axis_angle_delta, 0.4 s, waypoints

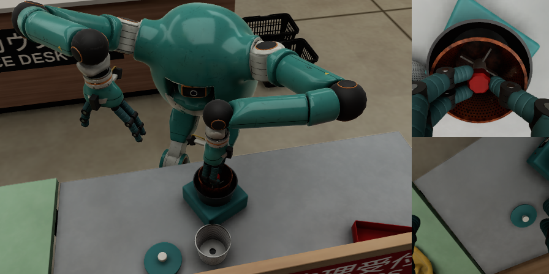R 492 -92 1030, 0 0 -100, 0 100 0, 126, tips 0 -75 146, 12 74 147, -12 74 147. L 438 161 854, 0 0 -100, -98 19 0, 15, tips 0 17 145, 12 -15 146, -12 -15 146. Base. Camera 1041 297 1696, -65 -18 -74, -26 96 0

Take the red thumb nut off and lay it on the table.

right position: 0.0 0.0 0.0
left position: 0.0 -0.2 0.1; rotation: -0.01 0.00 1.00 50.0; gripper: 0.0; thumb: 0.0 -1.2 -0.5; index: 0.0 0.9 -0.3; middle: 0.0 0.8 -0.3
base: 0.0 0.0 0.0
